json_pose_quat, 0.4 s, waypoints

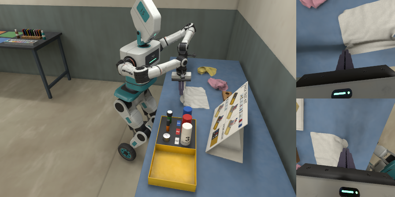R 441 -94 93, 3 11 -99, -93 -36 -7, 2. L 357 127 93, 7 2 -100, 36 -93 0, 2. Base. Camera 886 -1249 888, -44 70 -57, 85 53 -1
{"right": {"position": [0.441, -0.094, 0.093], "rotation": [0.055, -0.825, 0.563, 0.016], "gripper": 0.002}, "left": {"position": [0.357, 0.127, 0.093], "rotation": [0.005, -0.982, -0.183, -0.035], "gripper": 0.002}, "base": [0.000, 0.000, 0.000]}

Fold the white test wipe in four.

{"right": {"position": [0.406, -0.109, 0.055], "rotation": [0.028, -0.824, 0.565, 0.027], "gripper": 0.004}, "left": {"position": [0.320, 0.114, 0.055], "rotation": [0.002, -0.983, -0.184, -0.006], "gripper": 0.004}}
